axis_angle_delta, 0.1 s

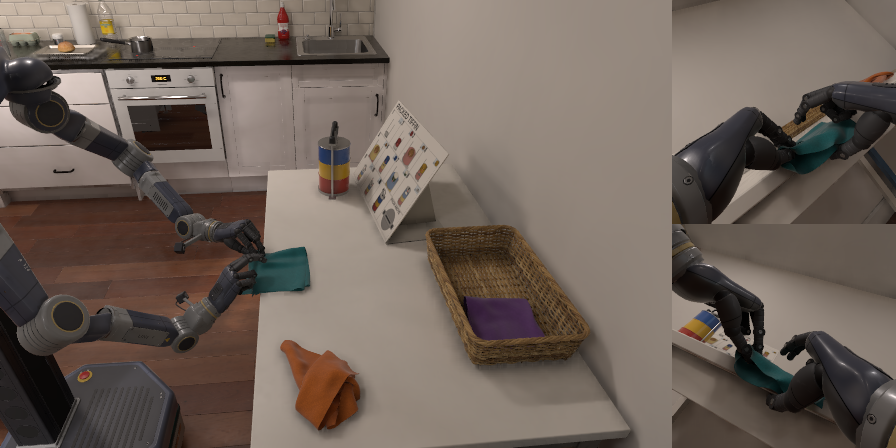R 596 -17 845, 85 49 -17, 15 9 99, 66, tips 15 7 125, 24 88 125, 6 88 125, -10 40 66, -21 39 59. L 592 45 856, 73 -43 -53, -46 27 -85, 0, tips 16 -39 126, 25 -50 126, 7 -51 126, -10 -43 56, -22 -42 51. Base. Camera 713 -945 1604, 7 83 -55, 100 -8 0

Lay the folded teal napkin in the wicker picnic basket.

right position: -0.1 0.1 0.4; rotation: -0.44 0.86 0.24 3.3; gripper: 5.9; thumb: 0.0 0.3 0.0; index: 0.0 -0.5 0.0; middle: 0.0 -0.5 0.0; ring: 0.0 0.0 0.0; little: -0.1 0.0 0.0
left position: 0.0 0.0 0.0; gripper: 0.0; thumb: 0.1 -2.2 -0.8; index: -0.4 1.0 -0.3; middle: -0.2 1.0 -0.5; ring: 0.0 0.0 0.0; little: 0.1 0.0 0.0
base: 0.0 0.0 0.0
